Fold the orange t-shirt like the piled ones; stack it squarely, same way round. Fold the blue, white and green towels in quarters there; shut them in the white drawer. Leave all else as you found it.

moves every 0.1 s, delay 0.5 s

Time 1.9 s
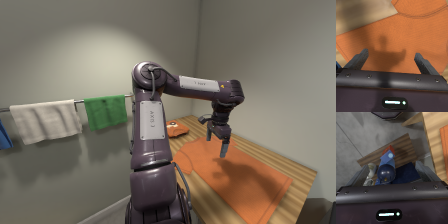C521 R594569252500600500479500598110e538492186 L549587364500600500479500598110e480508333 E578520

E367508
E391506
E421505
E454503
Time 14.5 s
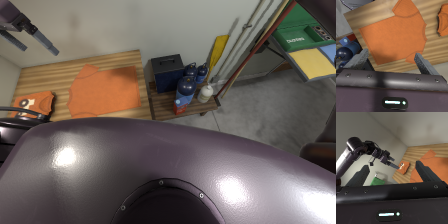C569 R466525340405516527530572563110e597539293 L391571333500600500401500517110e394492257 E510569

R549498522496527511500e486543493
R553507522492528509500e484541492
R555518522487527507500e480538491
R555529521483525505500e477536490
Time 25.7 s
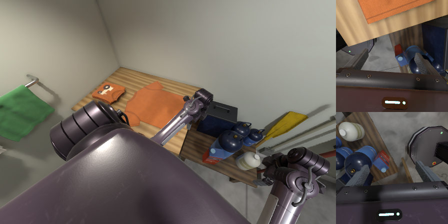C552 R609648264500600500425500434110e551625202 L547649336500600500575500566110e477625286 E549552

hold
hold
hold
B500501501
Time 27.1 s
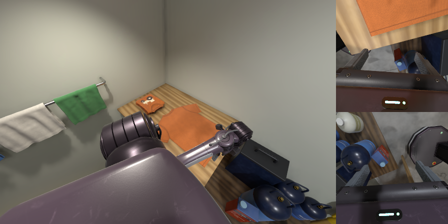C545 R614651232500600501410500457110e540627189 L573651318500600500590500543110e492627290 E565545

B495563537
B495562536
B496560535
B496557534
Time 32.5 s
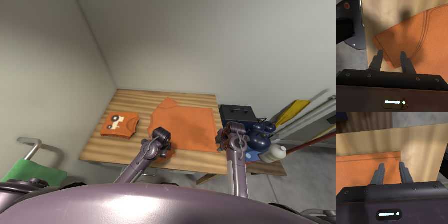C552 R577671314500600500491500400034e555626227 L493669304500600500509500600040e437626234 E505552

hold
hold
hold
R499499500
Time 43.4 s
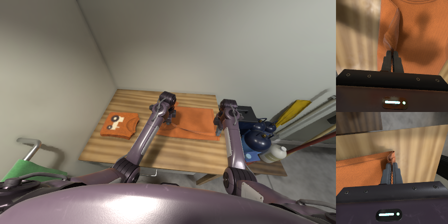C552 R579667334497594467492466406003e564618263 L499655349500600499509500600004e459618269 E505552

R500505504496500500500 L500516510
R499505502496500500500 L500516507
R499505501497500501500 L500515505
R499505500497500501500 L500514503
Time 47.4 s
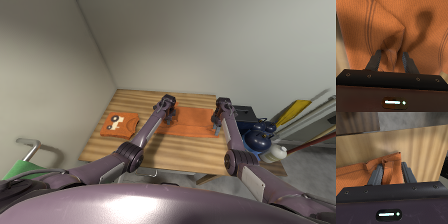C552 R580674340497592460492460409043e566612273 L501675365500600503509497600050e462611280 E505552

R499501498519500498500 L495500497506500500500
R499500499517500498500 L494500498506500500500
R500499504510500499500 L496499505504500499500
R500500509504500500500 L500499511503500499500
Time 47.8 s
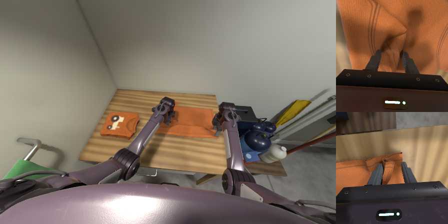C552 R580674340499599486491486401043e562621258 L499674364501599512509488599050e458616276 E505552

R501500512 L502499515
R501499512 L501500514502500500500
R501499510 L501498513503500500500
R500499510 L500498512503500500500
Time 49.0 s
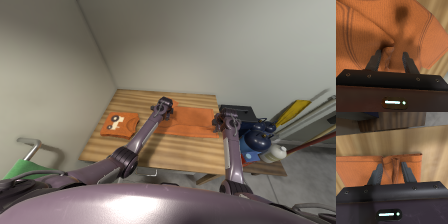C552 R581675350501598518491518402043e559623252 L498673376503596528509472596050e457614278 E505552

R500491511501500500500 L500491510503500500500
R501485510502500500500 L499484508504500499500
R501481510502500499500 L497481507505500499500
R500482508502500499500 L497482505504500500500
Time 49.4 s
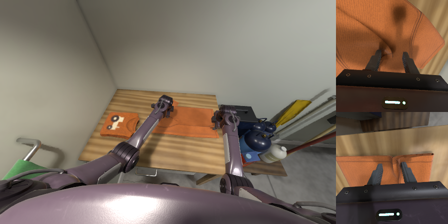C552 R581674355501598518491518402043e560621257 L498673382503595532508468594050e458611282 E505552

R499489505 L498489503503500500500
L498496501
hold
R499499499
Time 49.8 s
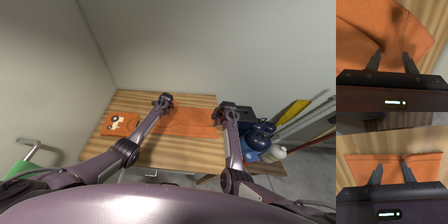C552 R582671360501598519491519402043e561619261 L499669387504593537508463593050e458610284 E505552

hold
B505499500
B514498500
B524497499
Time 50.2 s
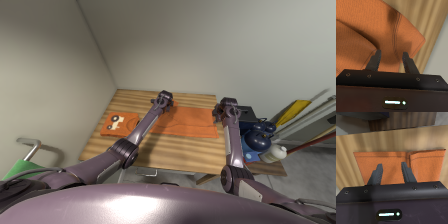C552 R582667363502598520491521403043e562618263 L498665389504591541508459591050e457610284 E505552

B531496499
B537496499
B541496499
B541495499
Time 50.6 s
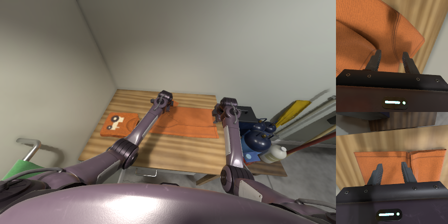C552 R582666364502598521491521403043e562619263 L498664390504591541508459591050e457610285 E505552

B538495499
B534496499
B528497499
B520498499
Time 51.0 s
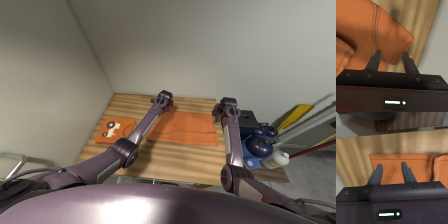C552 R582667364502598520491520403043e561618261 L498665390504591541508459591050e456610282 E505552

B511499499
hold
R499497497 L499497497
hold
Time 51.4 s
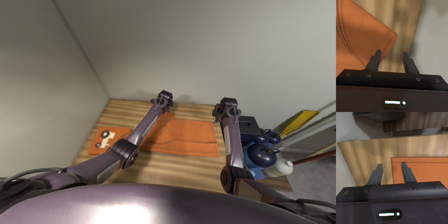C552 R582667363502598520491521403043e561618260 L498665389504591541508459591050e456610282 E505552

hold
hold
hold
hold
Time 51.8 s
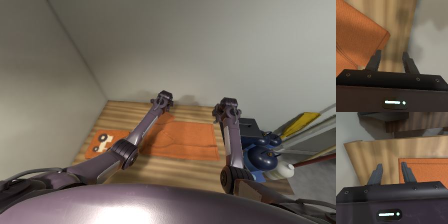C552 R582667362502598520491521403043e562619261 L498665388504591541508459591050e456610283 E505552

hold
hold
hold
R497500497499500500500 L499501496497500498500
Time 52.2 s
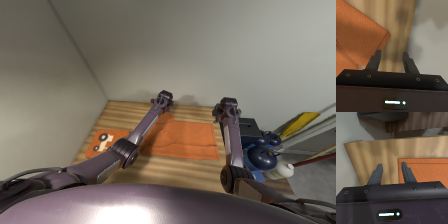C552 R582667363502598520491521403043e562618263 L498665389504591541508459591050e457610284 E505552

R496501494497500500497 L498502493494501497496
R495502492496500500500 L498504491492501496500
R494503491495500500500 L497506491490501496493
R493505491495500501500 L498507491489501495500
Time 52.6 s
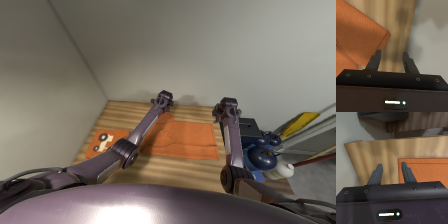C552 R582666363502598521491521403043e562619263 L498665389504591541508459591050e457610284 E505552

R494507492495499501492 L498509491488501495497
R495509492494499501500 L499510492488501494500
R496509493494500500500 L500510493488501494500
R497510495494500500500 L500510493488501495500
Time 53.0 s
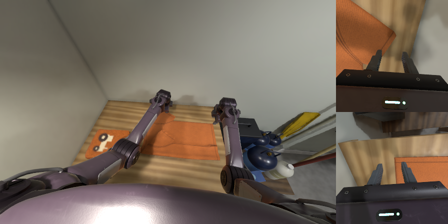C552 R580667361502599516491516402043e562619263 L498667386509595531507468594043e458610284 E505552

R498510496495500501500 L500509494489501495500
R498509496497500501500 L500508495492501496500
R498508497498500500500 L499506496496500498500
R499507498 L498505496498500499500
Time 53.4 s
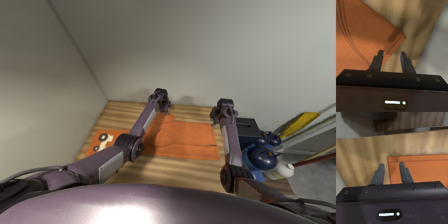C552 R578671357501600507492507401034e562618263 L497671383517598513507485599040e462605289 E505552

R500506499 L498504496
L498502495e500491503
L498502494e501503498
Le500502499
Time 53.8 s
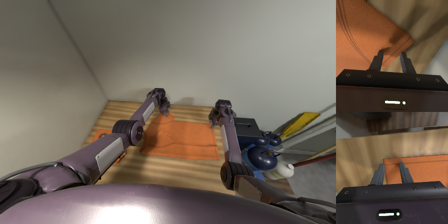C552 R577676356500600500492500400034e562617265 L498676382524597499508499600040e462594298 E505552

hold
hold
R499502497500500500492 L498502493500500500492e499509495
R499502496500500500490 L498502492500500500490
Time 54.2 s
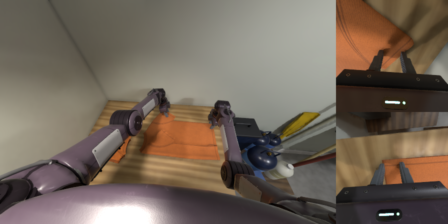C552 R578678357500600500492500400034e563616267 L498677383524597498508500600040e462586304 E505552

R499502496 L498502490
R499502495 L498502490
R499502494 L498502491500500500490
R499502495500500500490 L498502491499500500490
R499502496 L498502492499500500496
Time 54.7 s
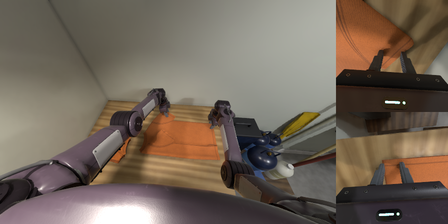C552 R577678356500600500492500400034e563617267 L498677383524597499508499600040e462590301 E505552

R499502496500500500494 L499502492499500500490
R499502495 L499502492
R499502495500500500497 L499502492500500500497
R499502495 L498502492
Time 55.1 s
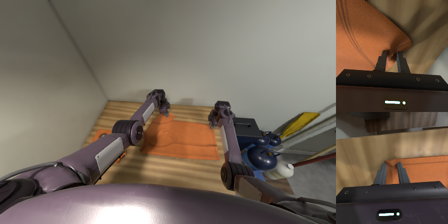C552 R577678355500600500492500400017e562617265 L498677381524597499508499600020e462596298 E505552

R499502495500500500503 L498502493500500501503
L499502494
L499502495499500500500
hold
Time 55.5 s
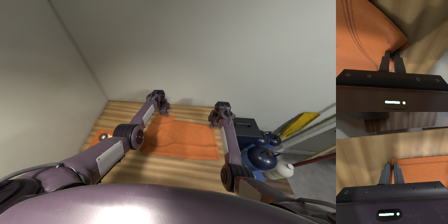C552 R577678354500600500492500400004e562618264 L498677379525597498508500600005e463599295 E505552

R499502498500500500495 L499502496499500500495
hold
hold
hold
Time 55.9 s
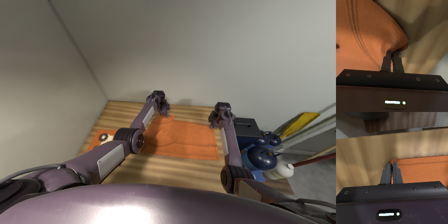C552 R577678353500600500492500400004e562618263 L498677378524597499508499600005e463600293 E505552

hold
hold
hold
hold
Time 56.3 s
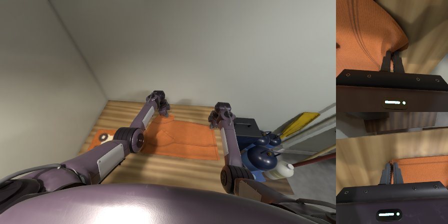C552 R577678353500600500492500400005e562618263 L498677378524597498508500600006e463600294 E505552

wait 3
L499502496500500500500e494497505
Le490495508
Le491491510
Le492488512
Le492487513
Le493485514
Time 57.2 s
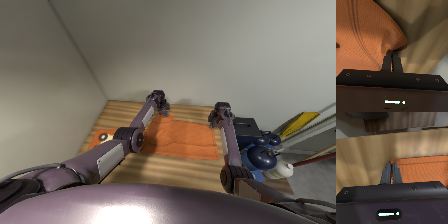C552 R577678353500600500492500400003e562618263 L498677378524597498508500600003e463600294 E505552

Le495482514
Le498480514
Le500477514
R500501498 L499500497501500500500e502477514
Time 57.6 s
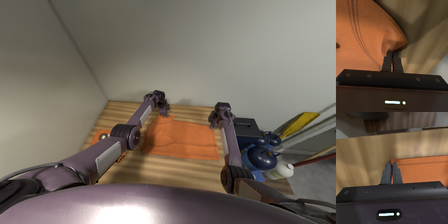C552 R577678353500600500492500400003e562618263 L498677378524597499508499600003e459598297 E505552

R500498498 L498494498503499500500e498484509
R499494498 L497487497504498500500e490501501
R499492497 L498482493505499499500e480517494
R499491496 L499482489505499499500
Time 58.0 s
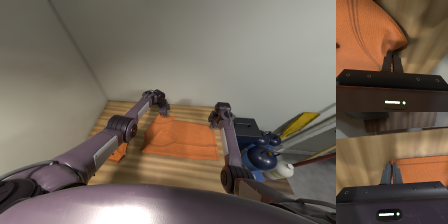C552 R577678353500600500492500400003e562618263 L498677378524597498508500600003e457591302 E505552

R499491495 L498482488505499499500
R499492495 L499482488506499499500
R499492495 L499482486506499499500
R499491494 L499481484505499499500
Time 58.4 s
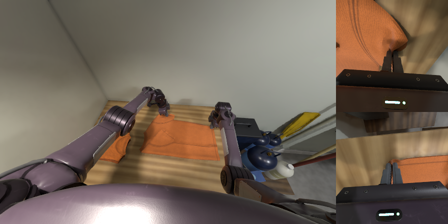C552 R577677353500600500492500400003e562619262 L497675378524597503507496600003e454587305 E505552

R499491492 L498481481505499500500
R499493491 L498483477505499500500
R499493490 L498485474504499499500
R499493489 L497486473503499499500
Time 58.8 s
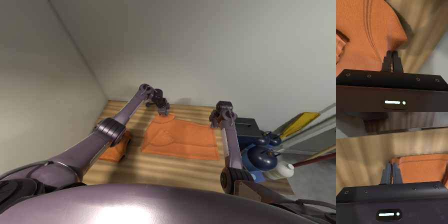C552 R577673351500600500492500400003e562619261 L497667374525596511505487599003e443598299 E505552

R499494488 L497488471502499500500
R499495488 L497491470e484503492
R499497487 L498495469501500500500e472493499
R499499488 L497498468e469489502
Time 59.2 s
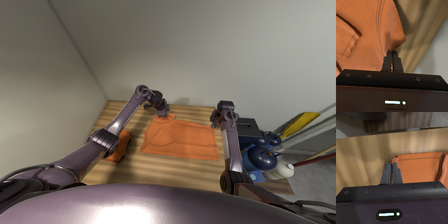C552 R577670348500600500492500400003e561620259 L497659366525595520503479598003e436606291 E505552

R498500487 L497502467499500501500e474488503
R499500488 L497505468497501502500e480488504
R499502488 L498507470497501503500e486488507
R499504489 L498510472497501505500e490488509
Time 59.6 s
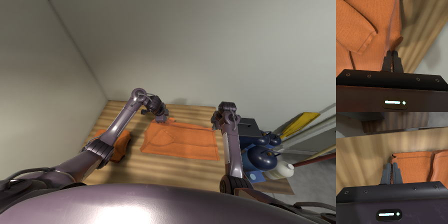C552 R576668344500600500492500400003e560622255 L495654354525594524501475597003e431610284 E505552

R499505490 L498512475496501505500e495488511
R500505491 L498514478495501505500e499488512
R499506492 L498516482495501506500e504489513
R499505494 L498516485495501506500e507489514
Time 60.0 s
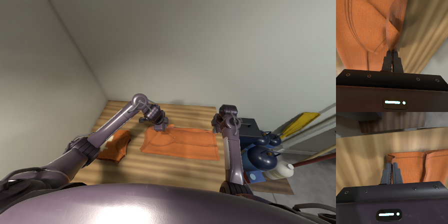C552 R576668339500600500492500400003e559624250 L495655340524594523502476597003e418606284 E505552

R500506495 L499516487494501506500e510491514
R500506496 L499515490494500506500e513492513
R500506496 L499515493495500506500e514493512
R499505497 L499514495495501505500e514494511
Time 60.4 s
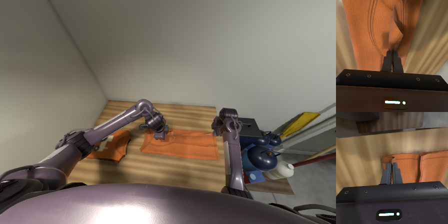C552 R576670335500600500492500400003e559625246 L494660329517597517505482598003e415601288 E505552

R499505498 L499513496495501505500e514495510
R500504499 L500510497495500504500e514496508
R500502499 L500505498e509497504
hold
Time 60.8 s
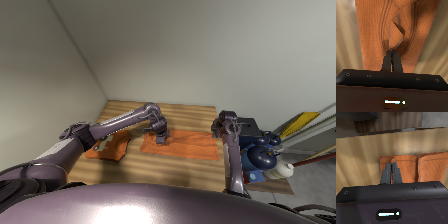C552 R576673333500600500492500400003e558625244 L493668324508599508507491599003e419597294 E505552

hold
L499500499
hold
R500500499
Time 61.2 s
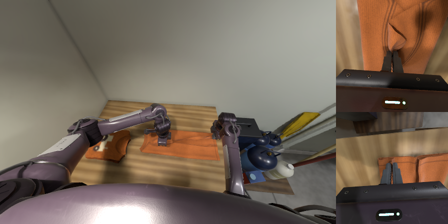C552 R576675332500600500492500400003e558625243 L493673322500600501508499600003e424594298 E505552

R500500500
hold
hold
hold
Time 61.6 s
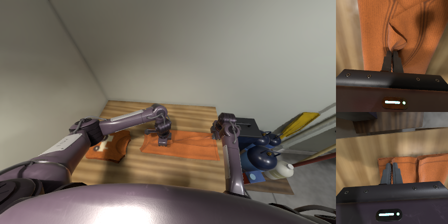C552 R576675332500600500492500400003e558625243 L493674322500600500508500600003e425594298 E505552

R500499499500500500519 L499499499500500500522
hold
R500498499500500500540 L500498499500500500540e502495505
L500498499500500500540e501492507
R500498499 L500497499500500500528e501493505
hold
L500499499
